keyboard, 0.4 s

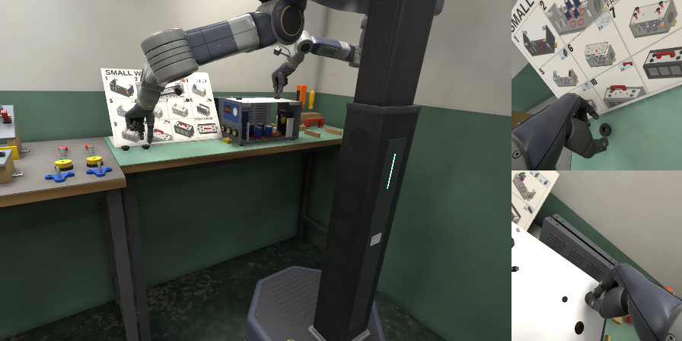R 102 92 1284, -1 100 0, -55 -1 84, 0, tips 14 39 124, 19 47 124, 7 44 68, -10 41 60, -22 40 55. L -380 243 973, 0 100 1, 74 1 -67, 23, tips 15 -20 125, 15 -73 125, 6 -43 74, -10 -40 66, -21 -39 59. Base. Camera 1104, 2 34 94, 100 -5 0

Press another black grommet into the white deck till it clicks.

R> d1 f7 s1 thumb 0 0 -1 little 1 -1 -1 L> s1
